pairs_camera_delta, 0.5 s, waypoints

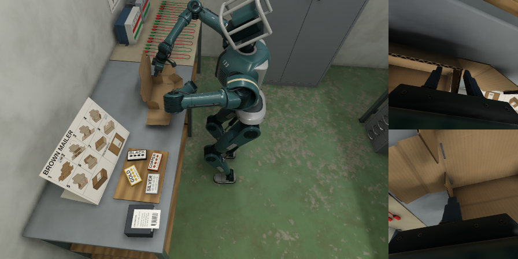R -246 -352 1504, -37 54 76, -1 81 -58, 0. L -156 -139 1420, -65 43 62, -1 81 -58, 50. Base. Camera 1965, 0 -58 -81

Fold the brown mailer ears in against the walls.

R: position x=-3 y=+6 z=+11 rotation rx=+0.0 ry=+0.3 rz=-0.3 grip=+1 | L: position x=-47 y=+0 z=+4 rotation rx=+0.1 ry=+4.2 rz=-2.6 | base forward=+0 left=+0 turn_left=+0.0
